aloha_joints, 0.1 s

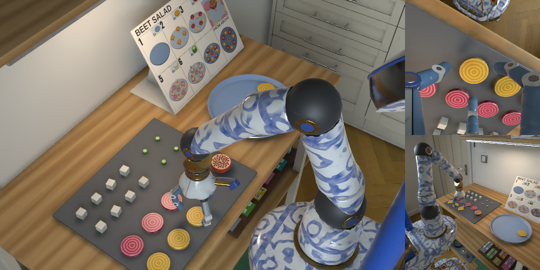R joints -54 15 -40 130 15 39 -84, 375 100 56, -1 0 -100, 6 100 0, 74, tips 0 -45 147, 39 22 146, -39 23 146. Torso joints 520. Base. Camera -30 672 1127, 38 -55 -75, -82 -57 0
[-0.940, 0.267, -0.695, 2.275, 0.270, 0.686, -1.462, 0.52, 0.000, -0.045, 0.147, 0.039, 0.022, 0.146, -0.039, 0.023, 0.146, 0.520, 0.000, 0.000, 0.000]

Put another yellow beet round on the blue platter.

[-0.922, 0.299, -0.670, 2.281, 0.305, 0.655, -1.486, 0.48, 0.000, -0.039, 0.147, 0.034, 0.019, 0.146, -0.035, 0.020, 0.146, 0.520, 0.000, 0.000, -0.001]
